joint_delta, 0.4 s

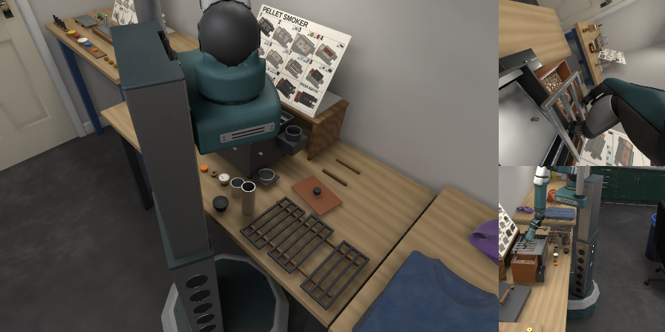R joints -77 63 111 -40 -42, 189 522 991, 45 17 -88, -34 94 1, 19, tips 17 23 124, 17 71 126, 7 45 63. Torso joints 924. Base. Camera -118 -568 1658, 26 66 -70, 93 -36 1

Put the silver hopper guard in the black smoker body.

R457571365566512485t502528491i502472491m500499500 B500500500
